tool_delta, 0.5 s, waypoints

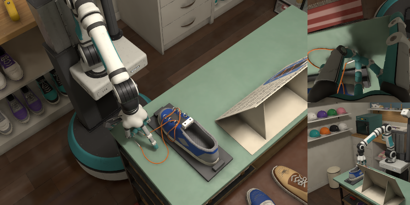R -158 1098 653, 2 100 -1, 46 0 89, 0, tips 0 -7 133, 101 -33 139, 6 5 132, -6 7 134, -101 -33 139. Base. Camera 1114, -7 81 58, 100 8 0

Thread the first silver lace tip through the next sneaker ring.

R493501511499502503499t500502498i499500500m498499499r504496496l500500500 B500500500
